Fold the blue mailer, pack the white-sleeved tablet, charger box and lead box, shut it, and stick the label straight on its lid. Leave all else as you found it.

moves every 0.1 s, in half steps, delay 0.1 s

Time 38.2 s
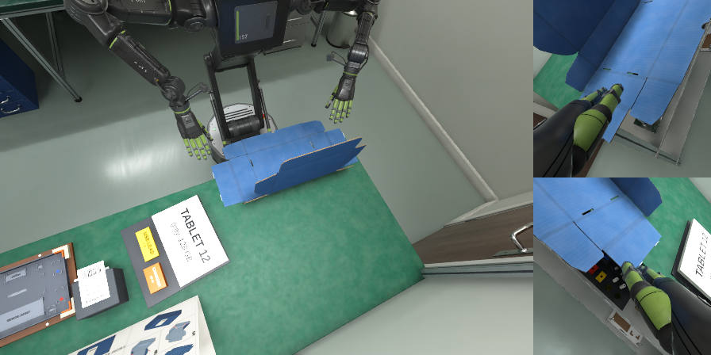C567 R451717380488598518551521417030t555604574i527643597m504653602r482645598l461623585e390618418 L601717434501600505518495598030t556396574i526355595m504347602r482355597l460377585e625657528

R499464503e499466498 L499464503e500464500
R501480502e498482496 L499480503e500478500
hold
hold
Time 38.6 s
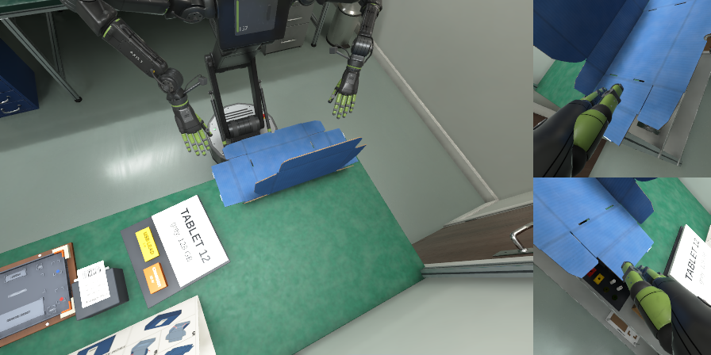C567 R451710380488598518551521417030t555604574i527643597m504653602r482645598l461623585e389610417 L601709434501600505518494598030t556396574i526355595m504347602r482355597l460377585e625650528

hold
hold
hold
R497498499
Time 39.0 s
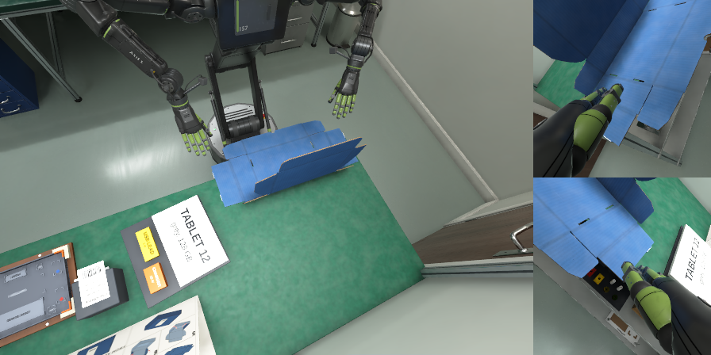C567 R451710380488598518551522417030t555604574i527643597m504653602r482645598l461623585e390610417 L601709434501600505518494598030t556396574i526355595m504347602r482355597l460377585e625650528

R494498496498502501500
R489496492498506501500e485514510
R483496488497508499500e474526520
R477496485496510500500e472534523
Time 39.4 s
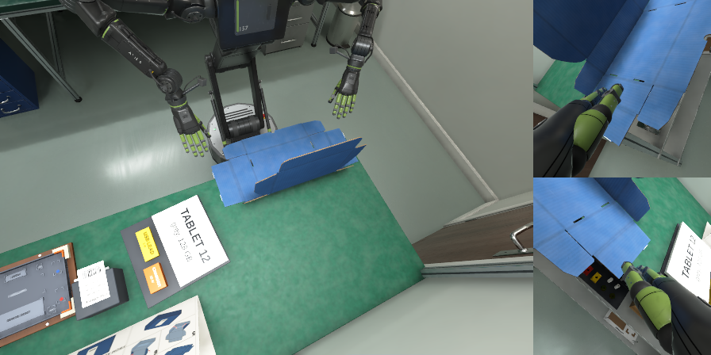C567 R449710379488598518549521415030t555604574i527643597m504653602r482645598l461623585e388612418 L601709434501600505518494598030t556396574i526355595m504347602r482355597l460377585e625650528

R474498484496512502500e468542525
R474500484498514501500e466554526
R477506485500514500500e468568525
R485508488502512499500e473580523
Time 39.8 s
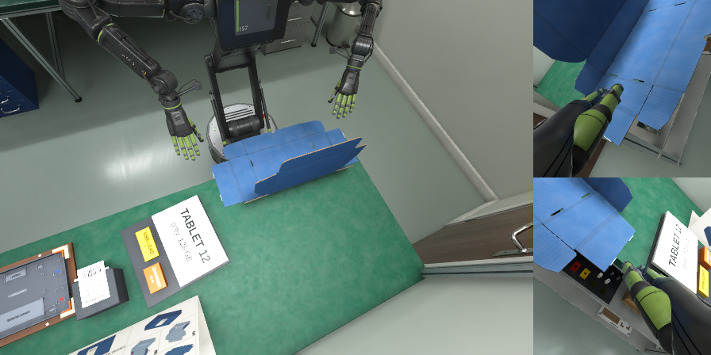C567 R444710375490598517540519410030t555604574i527643597m504653602r482645598l461623585e381621424 L601709434501600505518495598030t556396574i526355595m504347602r482355597l460377585e625650528

R495512491504510498500e479590520
R509516495507506496500
R526518498512502496500e502604499
R541516502512496496500e517610489
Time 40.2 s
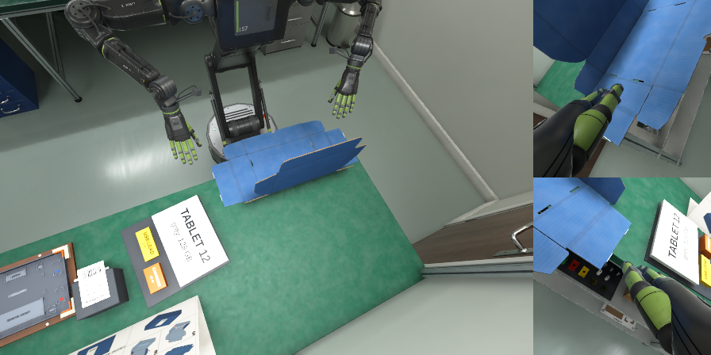C567 R444713374494597522535523409030t555604574i527643597m504653602r482645598l461623585e377640428 L601709434501600505518495598030t556396574i526355595m504347602r482355597l460377585e625650528

R559512501511490495500e530606480
R570508505513484495500e545598468
R580498507513480495500
R588488509512476496500
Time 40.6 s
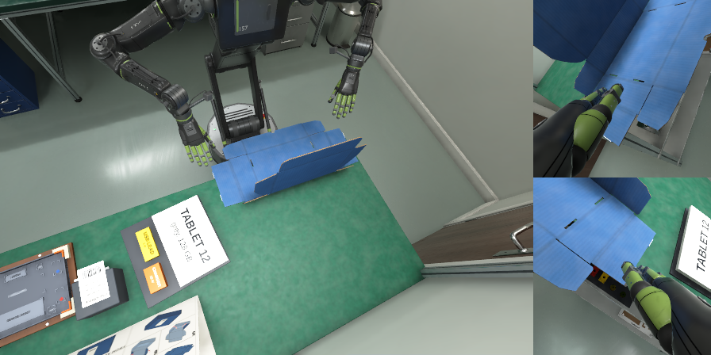C567 R457716375495595531544530415030t555604574i527643597m504653602r482645598l461623585e383663423 L601709434501600505518494598030t556396574i526355595m504347602r482355597l460377585e625650528

R589480511508472498500
R585474513506470499500
R579470514504470500500
R571468516503470501500e574526456
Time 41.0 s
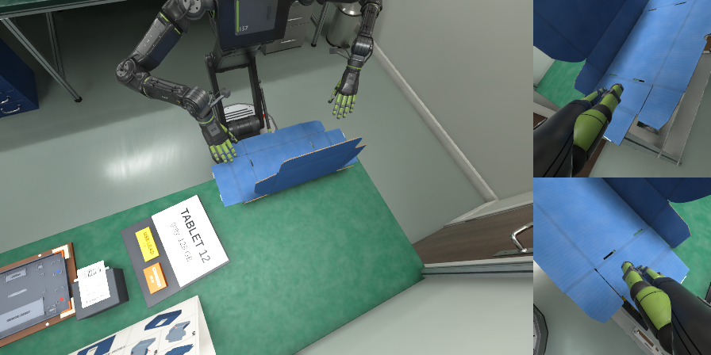C567 R476711377488593536561535429030t555604574i527643597m504653602r482645598l461623585e399677412 L601709434501600505518494598030t556396574i526355595m504347602r482355597l460377585e625650528

R559468515501472502500e569518463 L498498501
R549470513499476503500e560508467
R537472510499482503500
R524480508499486503500
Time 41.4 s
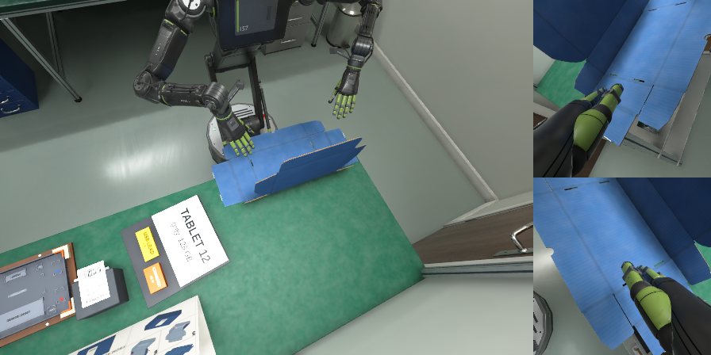C567 R489705380479592533573537443030t555604574i527643597m504653602r482645598l461623585e414680404 L601709434501600505518494598030t556396574i526355595m504347602r482355597l460377585e625650528

R513488504
R505494504500498500500
hold
R498498501
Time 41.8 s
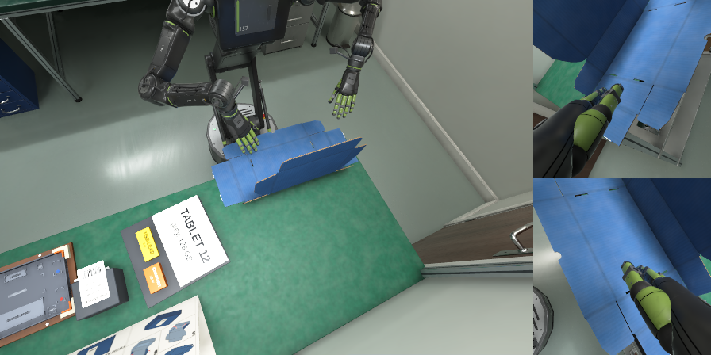C567 R492703381477592532575538446030t555604574i527643597m504653602r482645598l461623585e419680401 L601709434501600505518494598030t556396574i526355595m504347602r482355597l460377585e625650528

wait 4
R496498500
hold
hold
hold
R522506495503496501500 L487522522493494499500
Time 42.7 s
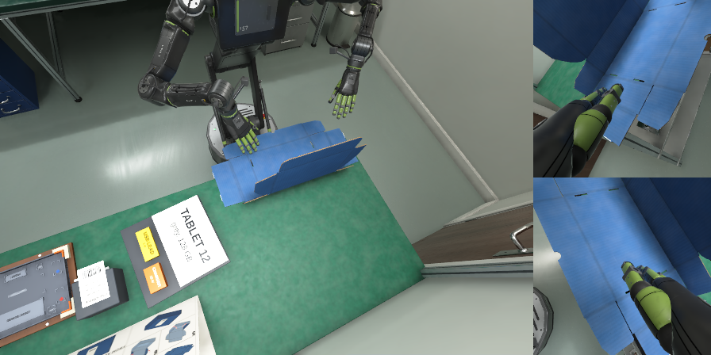C567 R492703380477592532575538446030t555604574i527643597m504653602r482645598l461623585e419680401 L601709434501600505518494598030t556396574i526355595m504347602r482355597l460377585e625650528

R545512491506494504500 L471548544485490501500
R549510491506494504500 L465552549483490502500
R544508489505496502500 L469542545486492503500
R538510492505496502500 L471538540487494502500
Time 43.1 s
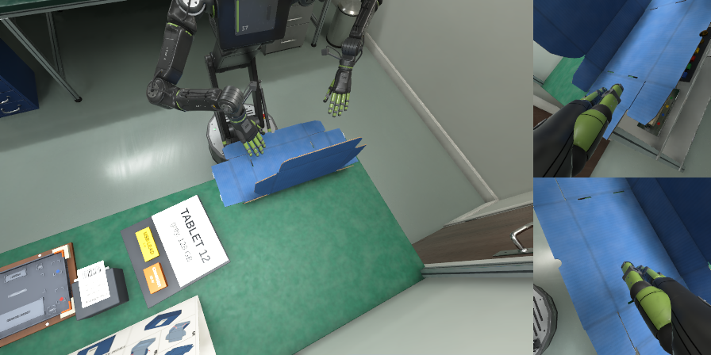C567 R499705379474590535576541450030t555604574i527643597m504653602r482645598l461623585e427681398 L597718441501600497512503599030t556396574i526355595m504347602r482355597l460377585e625638530

R537510493504496503500 L473538539489494501500
R536508491504496503500 L474538538489492501500
R536508491505496502500 L474538538487492500500
R538508492505496502500 L472540537487492500500
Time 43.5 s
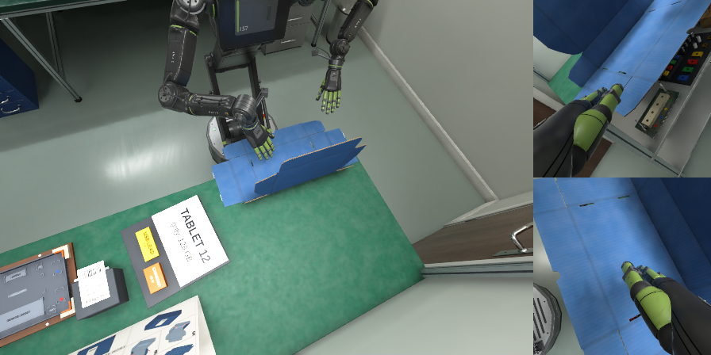C567 R508707377471588538577545455030t555604574i527643597m504653602r482645598l461623585e438681395 L591727449500599488507512599030t556396574i526355595m504347602r482355597l460377585e624637531

R546512490506496504500 L467552537485492501500
R554516486506494504500 L464566534480492501500
R550526488505494502500 L458574515479496502500
R538534492505496502500 L458578492480502501500
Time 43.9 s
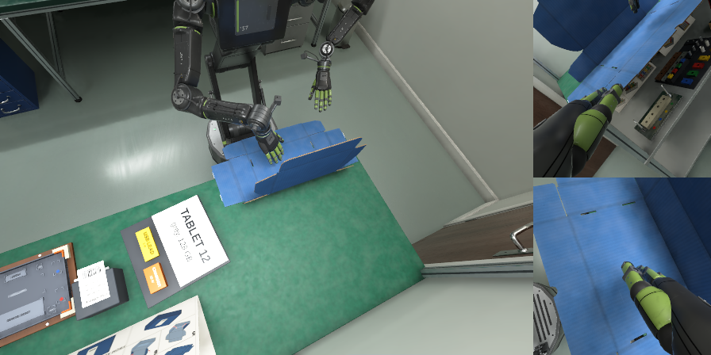C567 R519710374467585541577550460030t555604574i527643597m504653602r482645598l461623585e450679394 L584739457500597476500524597030t556396574i526355595m504347602r482355597l460377585e623647532

R519546497 L455574478481502498500
R504554498 L450562472484502499500e466600490
R496548502 L434540464488500499500e465588484
R495530503 L424518456493496499500e461582481
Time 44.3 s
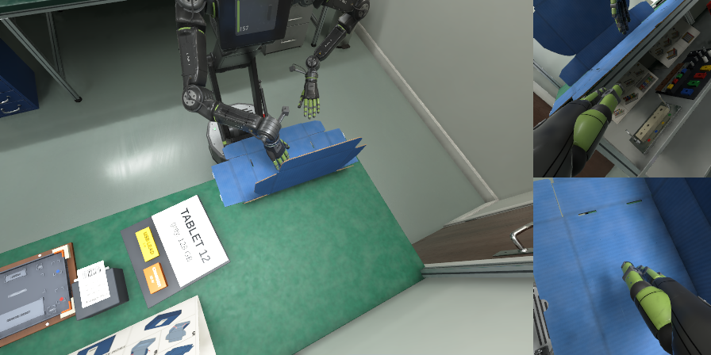C567 R524721373465583543577552463030t555604574i527643597m504653602r482645598l461623585e456681395 L574755452499593462501538593030t556396574i526355595m504347602r482355597l460377585e617671532

R493522504m500499501 L417506455497494499500e457580477
R491526505 L416502453497492499500e451580473
R493530504m498499502 L416500449497492499500e444578470
R493532504 L419500451498494501500e441572467
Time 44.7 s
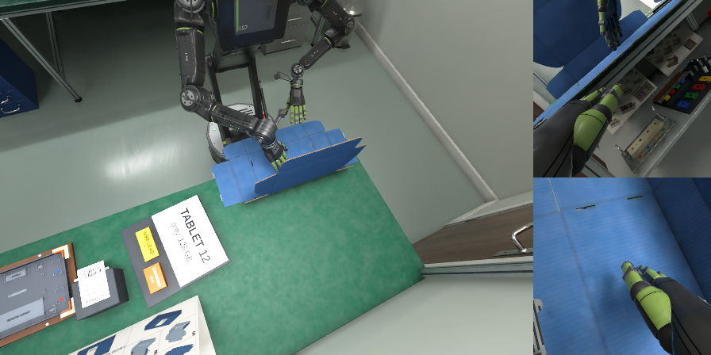C567 R524724373468586541579548461030t555604574i527643597m506654601r482645598l461623585e454683396 L556758442502591458497542591030t556396574i526355595m504347602r482355597l460377585e607689527

R494532505m496498503 L448500468498496501500
hold
Rm494497503r500500499 L503500496
hold
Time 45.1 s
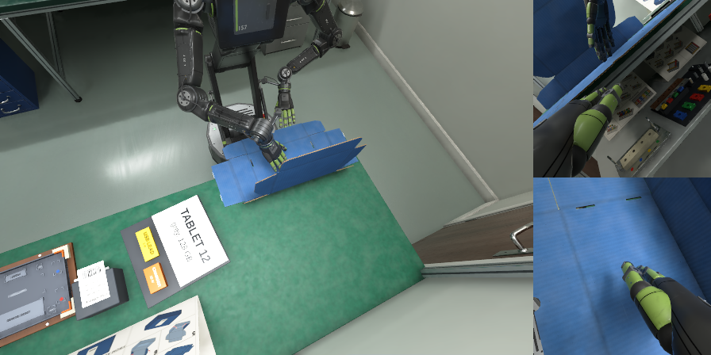C567 R523726373471588539580544460031t555604574i527643597m508655600r482645597l461623585e452685397 L544758436503590457494543590030t556396574i526355595m504347602r482355597l460377585e599699523

Rm493496504r500500499 L503500496
Rm493496505r500500501
Rm492497504r500500501 L502502495
Rm492496505 L504504494
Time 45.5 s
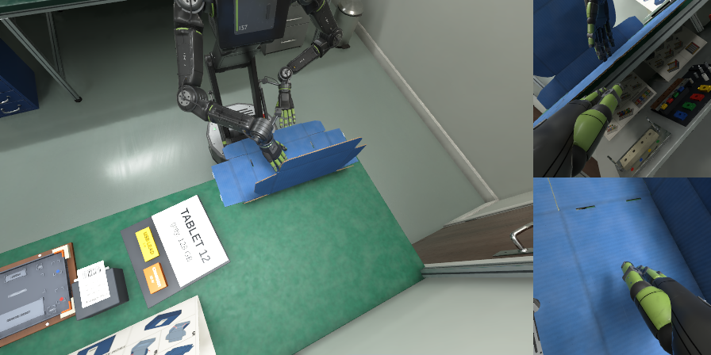C567 R523726373472588538581543460030t555604574i527643597m507655600r482645597l461623585e451685397 L545758436503590457494543590030t556396574i526355595m504347602r482355597l460377585e599699523

L504502494
Rm492496505
hold
R496524502m492495505
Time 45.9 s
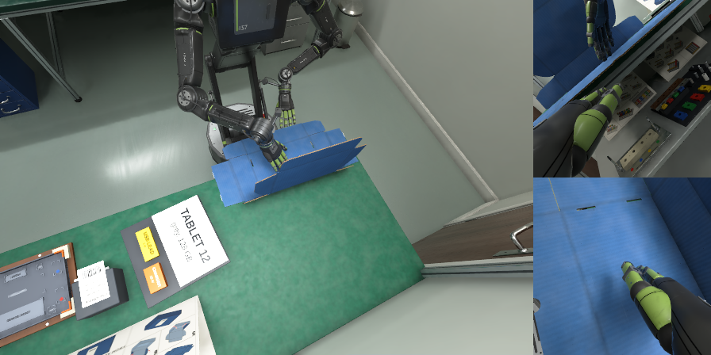C567 R523726373472588538581543460030t555604574i527643597m506654601r482645598l461623585e452685397 L545759435503590457494543590030t556396574i526355595m504347602r482355597l460377585e599699522

Rm491493507
R496526502
Rm491495505
R495528503
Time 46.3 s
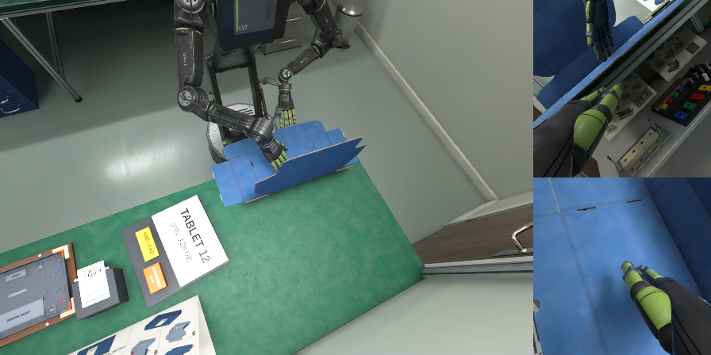C567 R524725373472588538581543461030t555604574i527643597m505654602r482645598l461623585e452685397 L545759435503590457494543590030t556396574i526355595m504347602r482355597l460377585e599699522

hold
Rm492495504
R494528501
hold
hold
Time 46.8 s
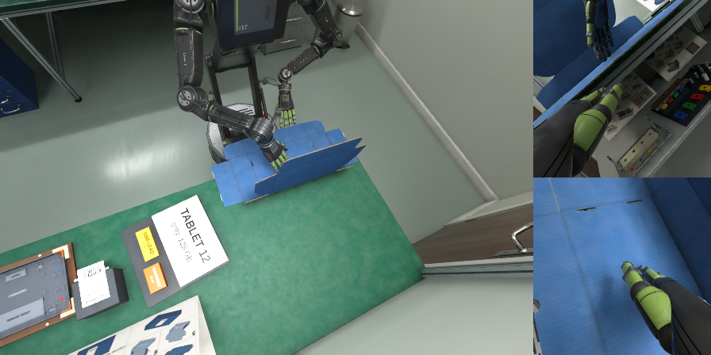C567 R524726373472588538581543461030t555604574i527643597m505654601r482645598l461623585e452685397 L545759435503590457494543590030t556396574i526355595m504347602r482355597l460377585e599699522

Rm491494505 L501496475
R495530503 L500488455
L498472465
Rm492494507 L495458485
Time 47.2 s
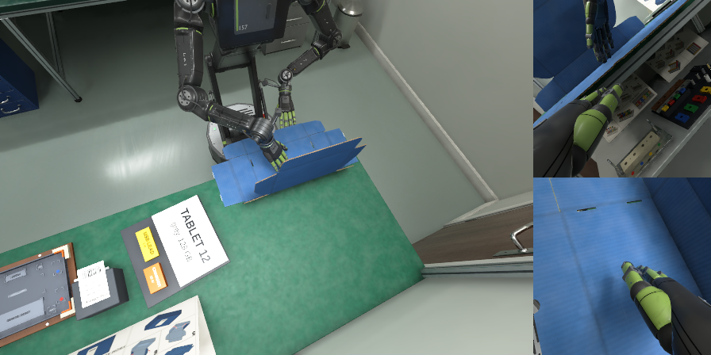C567 R524726373472588538582542461030t555604574i527643597m504653601r482645598l461623585e452685397 L545757431503590457494543590030t556396574i526355595m504347602r482355597l460377585e598700519

L495450491
L496446484e511494486
R492530502 L496446475502500499500m501498497r501499498e510496475
Rm492495506 L497446468504500498500m502497497e507500470
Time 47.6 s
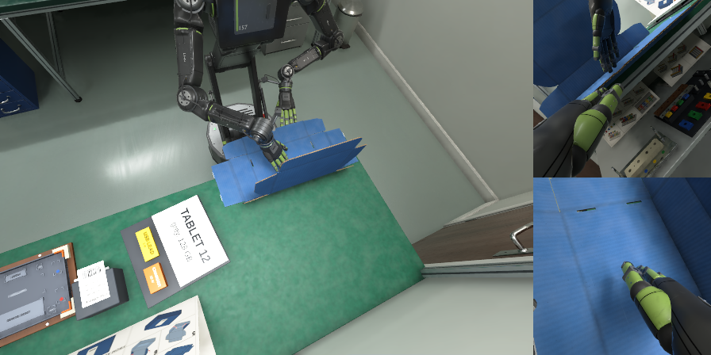C567 R524726373473589537582542460030t555604574i527643597m504653602r482645598l461623585e451685397 L544748428503591458494542591029t556396574i526355595m503349605r481357600l460377585e600699517

L502450461504500500500m502496495r502497496e506500463
L509452455507500501500m502495494r502497496
Rm492493507 L513456451513498500500m502492491r502496496
Rm492492508 L518460446518498500500m502493493
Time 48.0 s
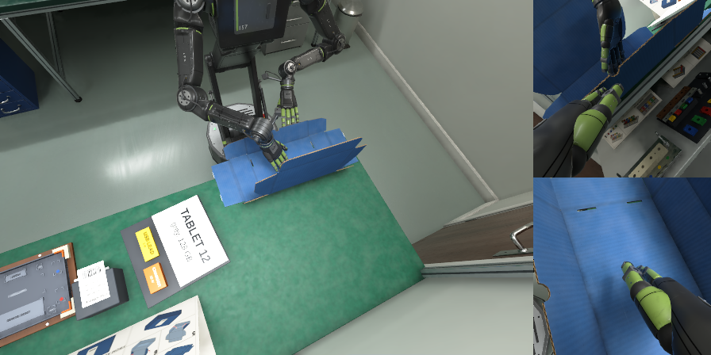C567 R524726373472589538582542460030t555604574i527643597m504654601r482645598l461623585e451685397 L544738422502593463492537593027t556396574i526355595m504353608r482359601l460377585e602699510

L522468442525500501500m501493492r500496496
Rm492493507 L524476441530500501500m500492491r499497497
Rm492493506 L526490440530500502500m499491490r499499499
L525500443530498502500m498491490r499501501
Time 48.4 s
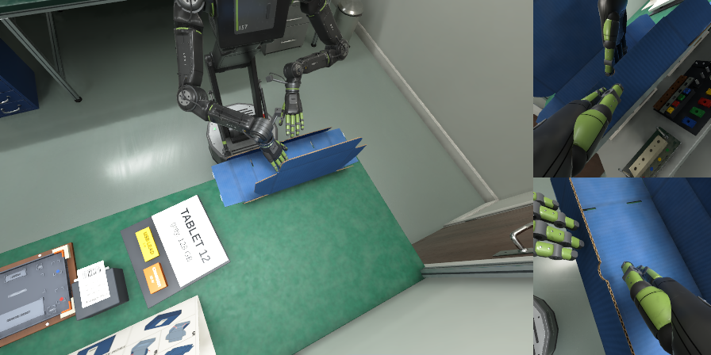C567 R524726373473589538582542460030t555604574i527643597m504654602r482645598l461623585e452685397 L548731412502598480491520598028t556396574i526355595m506350606r483354596l460377585e603697495

Rm492494505 L517504462519498502500m498494492
Lm497495493
Rm492493506 L508506494504498500500m497496494
Rm492493507 L506504495503498501500m496497495
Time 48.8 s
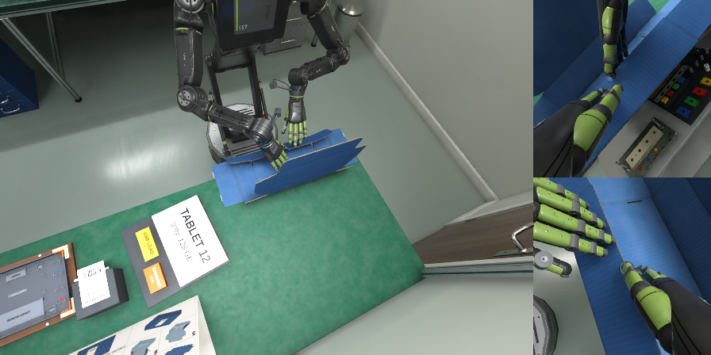C567 R524726373473589537582542461030t555604574i527643597m504654600r482645598l461623585e451685397 L550731406501600492491508599032t556396574i526355595m507343598r483355597l460377585e603696486

L497498513493498499500e506498517
R492530502m492494506 L490490534486498498500m496500499e509502536
Rm492494507 L491478540m497502502
R493530504 L498466535505498502500m497504505
